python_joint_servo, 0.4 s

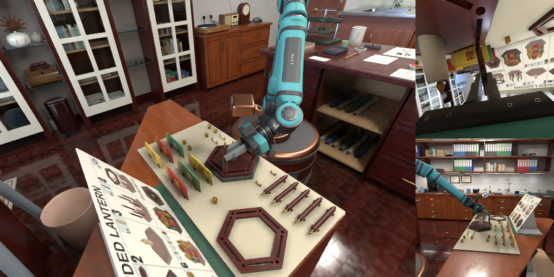R joints -27 11 118 -92 51 123, 786 170 112, 80 -47 -37, 51 86 -1, 13. Base. Camera 1198 474 546, -59 -55 -58, -65 76 -5
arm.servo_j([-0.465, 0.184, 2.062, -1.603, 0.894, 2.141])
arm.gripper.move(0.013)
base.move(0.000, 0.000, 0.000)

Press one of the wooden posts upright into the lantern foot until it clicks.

arm.servo_j([-0.465, 0.190, 2.067, -1.611, 0.895, 2.154])
arm.gripper.move(0.000)
